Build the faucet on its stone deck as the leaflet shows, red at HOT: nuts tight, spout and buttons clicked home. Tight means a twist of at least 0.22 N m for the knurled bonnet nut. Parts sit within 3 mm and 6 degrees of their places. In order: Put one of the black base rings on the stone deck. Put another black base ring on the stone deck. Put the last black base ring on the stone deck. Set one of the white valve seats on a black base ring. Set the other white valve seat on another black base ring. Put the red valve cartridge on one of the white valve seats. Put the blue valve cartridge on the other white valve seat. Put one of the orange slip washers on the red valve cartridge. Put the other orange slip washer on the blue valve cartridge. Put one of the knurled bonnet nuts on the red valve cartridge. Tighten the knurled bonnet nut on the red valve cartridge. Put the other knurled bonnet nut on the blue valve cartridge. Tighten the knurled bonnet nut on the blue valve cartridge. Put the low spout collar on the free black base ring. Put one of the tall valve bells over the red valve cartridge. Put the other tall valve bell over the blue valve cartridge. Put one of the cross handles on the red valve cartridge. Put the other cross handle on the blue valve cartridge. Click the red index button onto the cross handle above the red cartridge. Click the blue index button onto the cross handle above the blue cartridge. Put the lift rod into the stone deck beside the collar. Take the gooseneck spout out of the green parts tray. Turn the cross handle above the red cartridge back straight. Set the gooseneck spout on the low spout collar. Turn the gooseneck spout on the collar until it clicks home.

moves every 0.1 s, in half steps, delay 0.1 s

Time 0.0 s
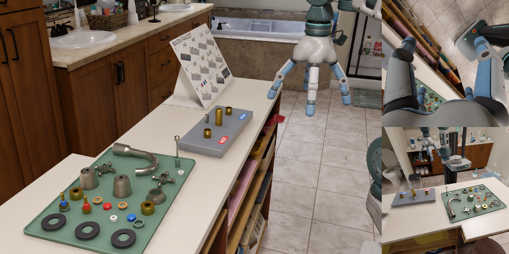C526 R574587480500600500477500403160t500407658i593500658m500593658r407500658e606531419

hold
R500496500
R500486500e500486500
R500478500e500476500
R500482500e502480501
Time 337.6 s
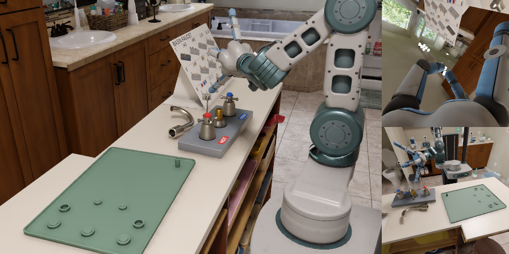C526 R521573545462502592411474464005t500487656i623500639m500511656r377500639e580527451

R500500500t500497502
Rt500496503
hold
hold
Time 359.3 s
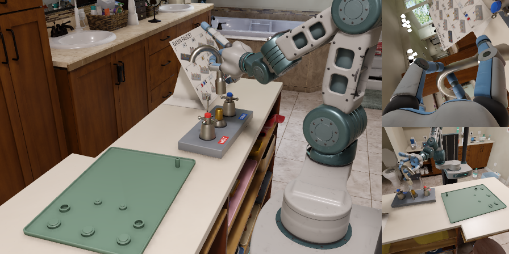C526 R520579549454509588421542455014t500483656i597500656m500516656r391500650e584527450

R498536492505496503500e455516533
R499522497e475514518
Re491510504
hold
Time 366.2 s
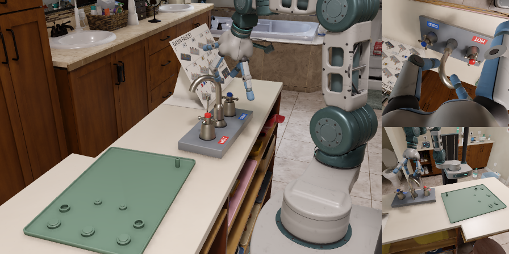C526 R526590540481591536415503447040t500471657i624500638m500530658r376500638e580528456

R499490502477530501500
R499490502479532500500
R499490502480532499500
R498490504479532498500
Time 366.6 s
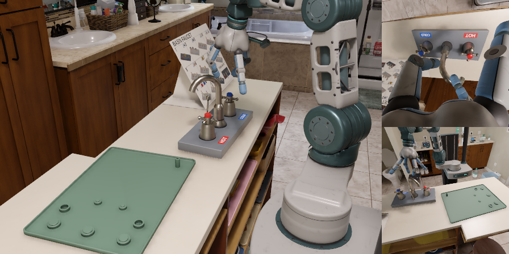C526 R526588540488596524405495469040t500471657i624500638m500530658r376500638e574529463

R498492504479532498500
R498492504480534496500
R497492501482532495500
R496494503487524495500
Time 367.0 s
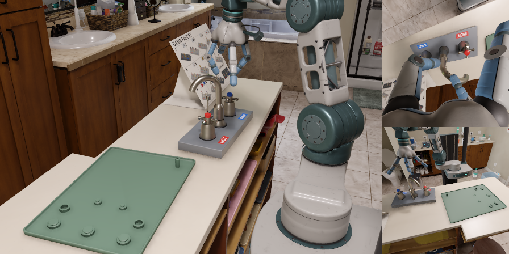C526 R526586540494599511400495494040t500471657i624500638m500530658r376500638e567531471

R499498502491516495500
R499498502495510497500
R497500501495510497500e462492498
R498500504495510497500e448490495
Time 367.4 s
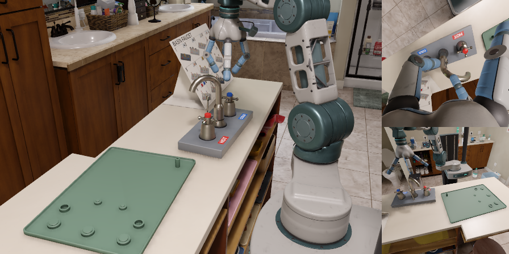C526 R525585540497600505400497506040t500471657i624500638m500530658r376500638e561532474

R495502502495510497500e437490487
R496504498495512497500e433490481
R496506495496516498500e440494482
R495504497498520499500
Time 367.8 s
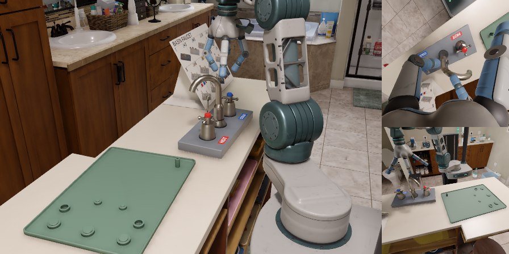C526 R525584541499600501401499515040t500471657i624500638m500530658r376500638e549530473

R495504502498522499500
R493502505498528499500e484504505
R486500506501534498500e481504506
R481500506501538498500e483506507
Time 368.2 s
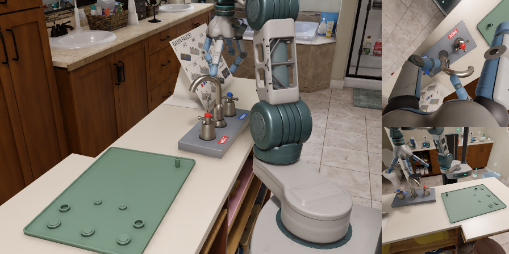C526 R523584541500600500406500534040t500471657i624500638m500530658r376500638e543530473

R484500509501540498500e485506512
R485500510500540500500
R482500509500538500500
R482502509500538500500
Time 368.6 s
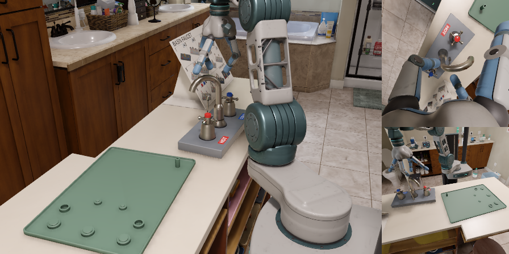C526 R519585543500600500420500560040t500471657i624500638m500530658r376500638e540532474

R482504509500540500500
R486508506500540500500
R488510505501538498500
R491520504500530500500
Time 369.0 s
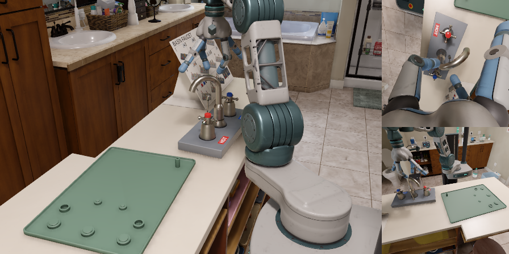C526 R516586544500600500441500581040t500471657i624500638m500530658r376500638e537533476

R494532503500520500500
R495532502502510501500
R498524499
R503512499
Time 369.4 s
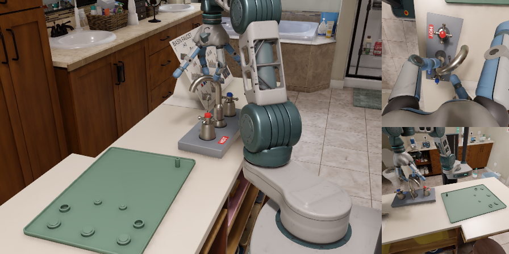C526 R514592545500600500452500588040t500471657i624500638m500530658r376500638e535533476

R502504501
hold
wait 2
R496500503500506500500t500502500m500496499
R494500503498510499500t500509496i498500502m500485494r502500502
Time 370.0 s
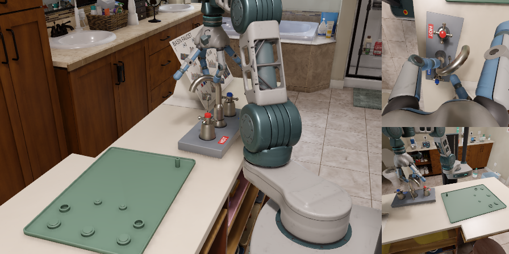C526 R515593545500600500452500588040t500471657i624500638m500530658r376500638e536533476

Rt500503499i499500500m500494498r501500500
R497500501500502500500t500511496i497500502m500484493r503500502
Rt500500501i500500499m500500501r499500499
Rt500508497i497500503m500488495r502500502
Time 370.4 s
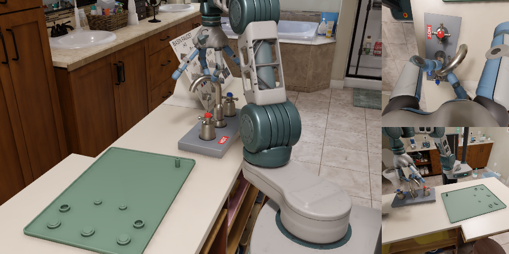C526 R514593545500600499456501590024t500477655i622500639m500520654r377500639e535534477

Rt500497502i502500499m500505503r498500499
Rt500505498i499500501m500492497r503500503
Rt500513494i493500505m500482490r504500504
Rt500518490i493500506m500475484r507500506
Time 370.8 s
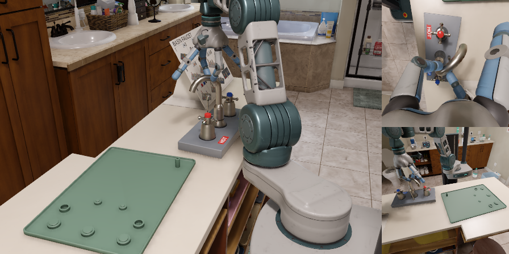C526 R514593545500600500456500590018t500480655i622500640m500517654r377500640e535534477

Rt500516491i493500505r507500506
Rt500517491i493500505m500476485r508500506
Ri493500505
Ri493500505r505500503
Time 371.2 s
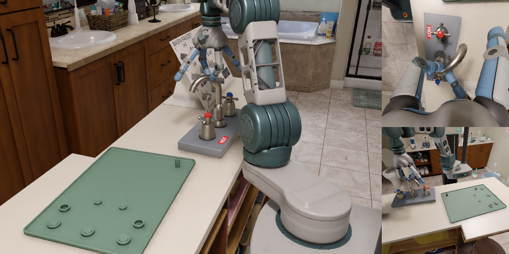C526 R514593545500600500456500590013t500482654i614500646m500514653r385500646e535534477

Ri493500505m500476484r505500503
Ri493500504r506500504
Ri493500504r507500504
hold
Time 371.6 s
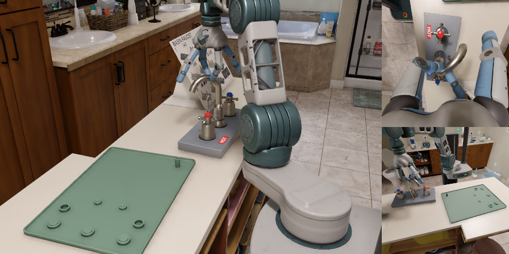C526 R514593545500600500456500590012t500482654i606500652m500514653r392500650e535534477

Ri495500503
Ri496500502r504500502
hold
Rr504500502
R502500501
R508498502
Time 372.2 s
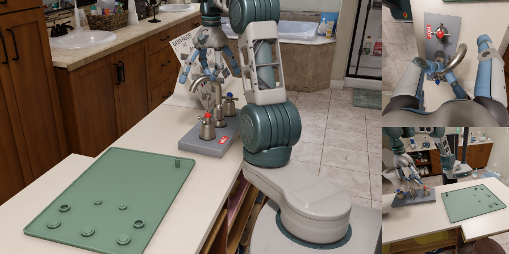C526 R514593545500600500456500590012t500482654i598500656m500514653r400500655e535534477

R512498502
R512498499500494500500i499500500r502500501
R506500497500486500500
R503500495500476500500
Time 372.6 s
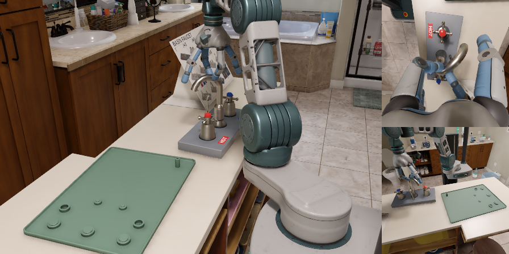C526 R516592546500600500454500589012t500482654i598500656m500514653r401500655e536533477

R504500493500468500500
R506500494500464500500
R506500494500464500500
R507500495500464500500
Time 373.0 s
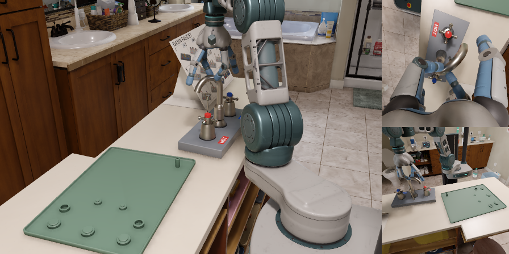C526 R516592544500600500436500577012t500482654i597500656m500514653r403500656e537533476

R508500493500464500500
R508500493500464500500
R507500495501464498500
R506500497501464498500
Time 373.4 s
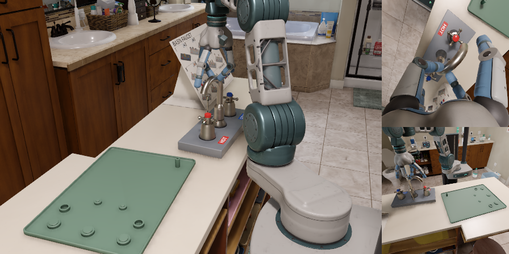C526 R518592543500600500418500557012t500482654i597500656m500514653r403500656e539532474

R507500495500464500500
R511500497500464500500
R511500497500462500500
R508500498500464500500
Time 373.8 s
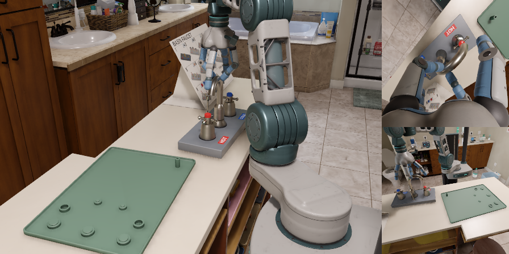C526 R520592542500600500405500533012t500482654i597500656m500514653r403500656e541531473

R510500498500464500500
R509500500500464500500
R507500499500464500500
R509500500500464500500
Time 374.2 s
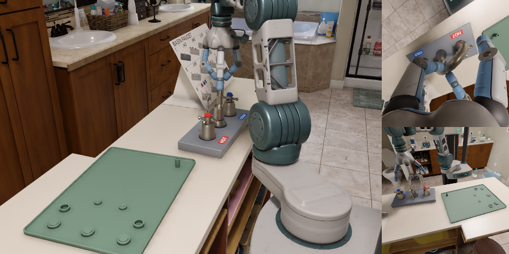C526 R522592542500600500400500505012t500482654i597500656m500514653r403500656e543531473

R509500500500464500500
R510500503500464500500
R510500503500464500500
R507500504500464500500
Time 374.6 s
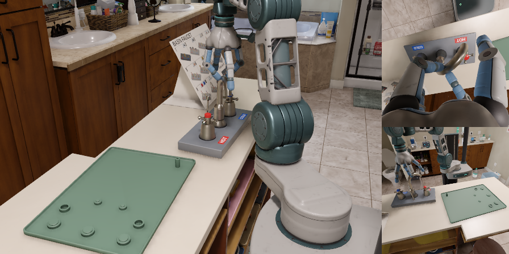C526 R524592542500600500402500478012t500482654i597500656m500514653r403500656e545531473

R507500504500464500500
R509500505500464500500
R509500505500464500500
R509500505500464500500
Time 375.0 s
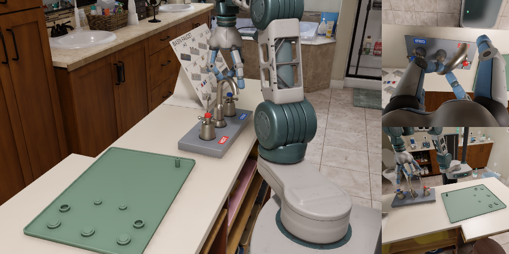C526 R525592543500600500412500452012t500482654i597500656m500514653r403500656e547531474

R506500506500464500500
R506500506500464500500
R506500506502464501500
R505500507502464501500
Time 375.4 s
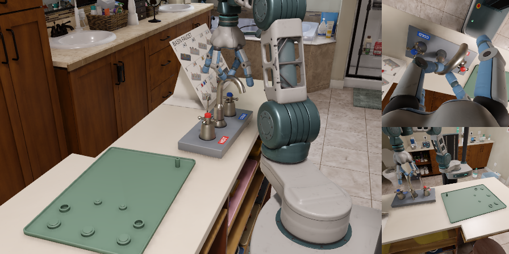C526 R527592544500600500428500430012t500482654i597500656m500514653r403500656e549531475

R507500508500464500500
R505500507500462500500
R503500506500466500500
R503500504500480500500
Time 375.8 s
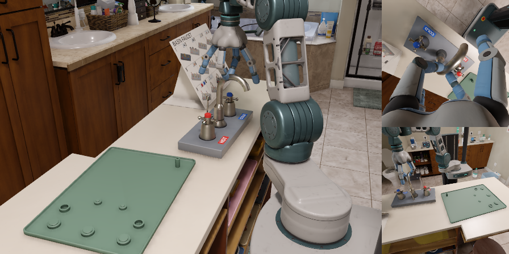C526 R528592545500600500450500413012t500482654i597500656m500514653r403500656e550531477

Rm500475483
hold
hold
hold
R500504500
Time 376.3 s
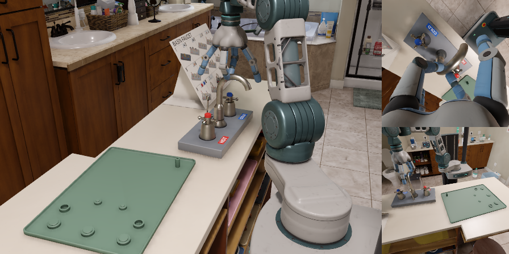C526 R528592546500600500458500409012t500482654i597500656m500514653r403500656e551532477

R500508500
R499512502
R499516502
R497520501
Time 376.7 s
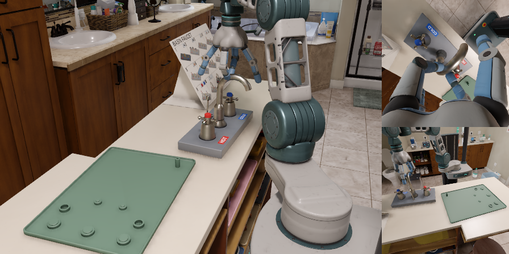C526 R529593546500600500458500409012t500482654i597500656m500514653r403500656e551532477

R497522501
hold
hold
R498514504
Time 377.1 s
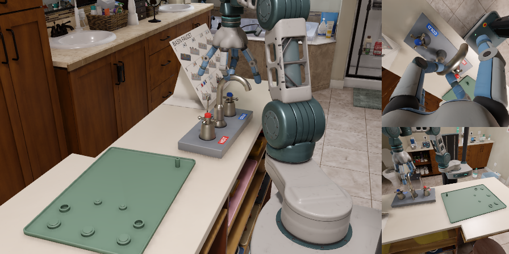C526 R528593546500600501458501409012t500483654i597500656m500514653r403500656e551531477

R500506504
R501500503
R501496503500500500500
R499494502
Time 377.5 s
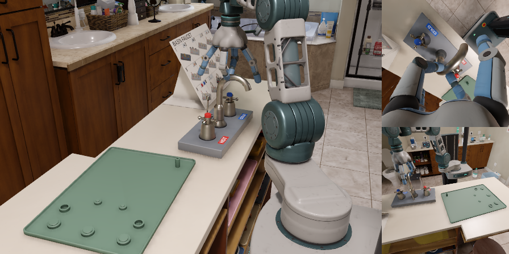C526 R528593546500600500458500409012t500483654i597500656m500514653r403500656e550532477

hold
hold
Rt500510495m500482489
Rt500508496i502500499m500484491r498500499
Rt500507497i503500499m500486492r497500498
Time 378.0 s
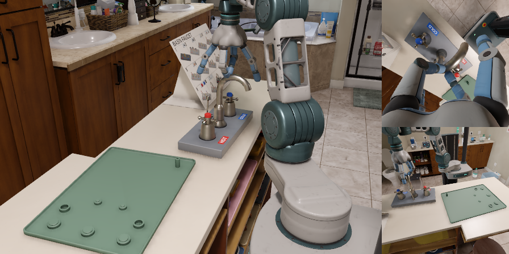C526 R528592546500600500458500409004t500487652i597500656m500510652r403500656e550532477

Rt500503499i505500498m500491495r495500497
Rt500500501i506500497m500496498r494500497
R500500500t500496502i508500496m500502501r492500496
Rt500495503i510500494m500504502r490500494
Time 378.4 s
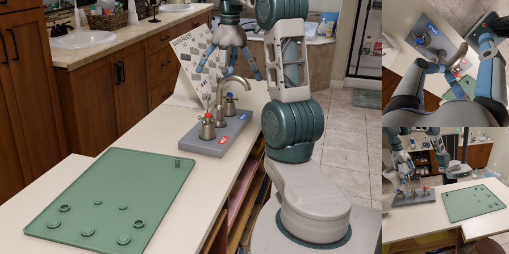C526 R528591546500600500458500409005t500486653i602500653m500510652r397500653e550532477

Rt500497502i510500494m500503502r491500494
Rt500500501i508500495r492500495
Ri506500496r494500496
Rt500501500m500501501
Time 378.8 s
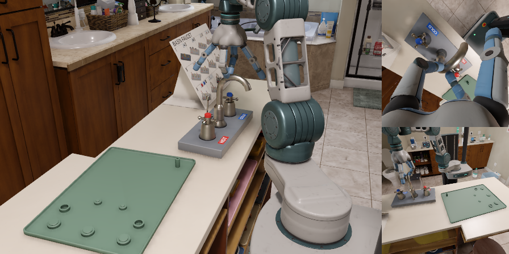C526 R528591546500600500458500409011t500483656i614500647m500513654r387500647e550532477

Rt500493501i504500496m500509502r496500497
Rt500483502i505500496m500520504r493500494
Rt500479501i507500494m500525503r492500493
Rt500484501i507500494
hold
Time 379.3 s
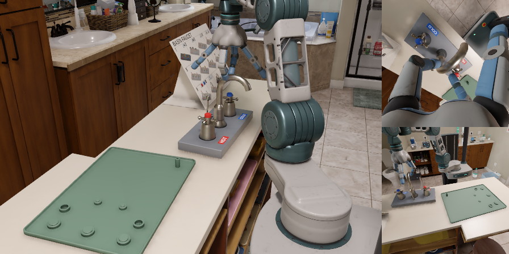C526 R528592546500600500458500409040t500469657i620500642m500528657r379500641e550532477

hold
Rm500502500
R500496500
R503486499
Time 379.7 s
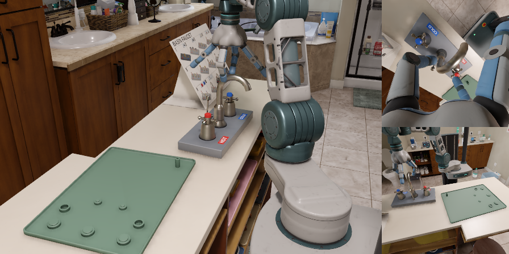C526 R528592546500600500458500409059t500461658i624500638m500539657r376500639e550532477

R506474492
R509460478
R511454463
R514466444
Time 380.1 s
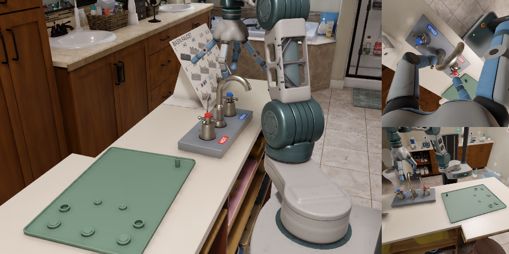C526 R529586544500600500458500409060t500461658i624500638m500539657r376500639e551531475

R515482433
R516492440
R513496455
R508498468
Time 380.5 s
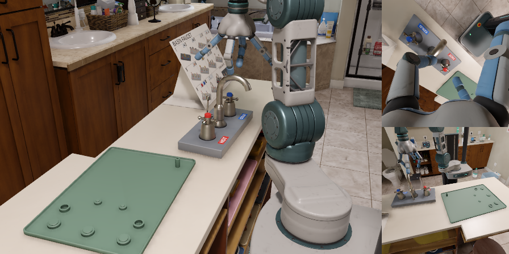C526 R532581532500600501458501409060t500461658i624500638m500539657r376500639e555528463

R504498480
R503498490
hold
hold
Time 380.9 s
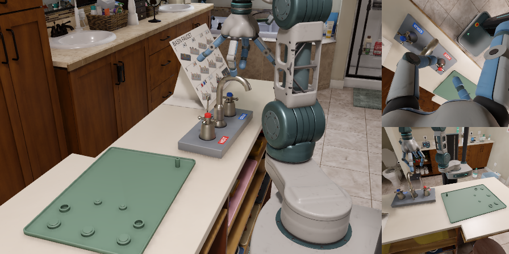C526 R534581527500600500458500409060t500461658i624500638m500539657r376500639e557527459

hold
hold
R501492489
R505482478
R508468464
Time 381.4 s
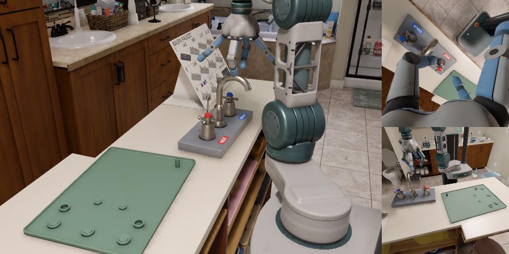C526 R534580526500600500458500409060t500461658i624500638m500539657r376500639e557527458

R511460454
R511460454
R511466458
R509474471
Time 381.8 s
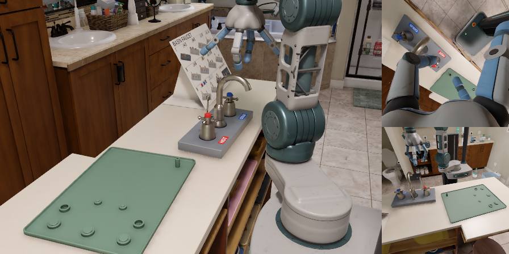C526 R536573517500600501458501409060t500461658i624500638m500539657r376500639e559527451

R507480479
R502490488
hold
R500500500
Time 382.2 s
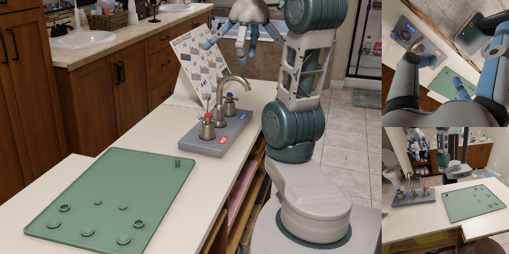C526 R537568512500600501458500409060t500461658i624500638m500539657r376500639e560527448

hold
hold
hold
hold
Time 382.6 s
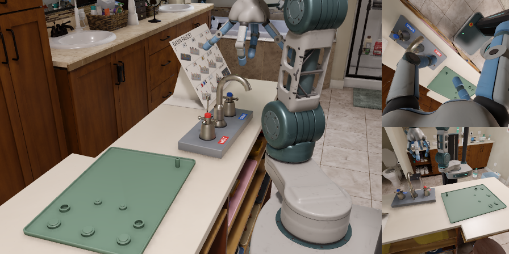C526 R538568512500600500458500409060t500461658i624500638m500539657r376500639e560527448

hold
hold
hold
hold
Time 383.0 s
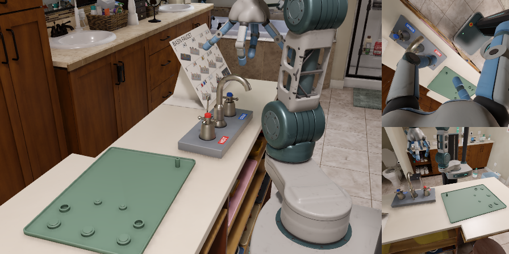C526 R538568512500600500458500409060t500461658i624500638m500539657r376500639e560527448

hold
hold
hold
hold
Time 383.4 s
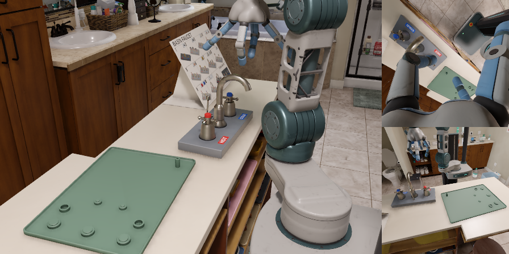C526 R537568512500600500458500409060t500461658i624500638m500539657r376500639e560527448

done
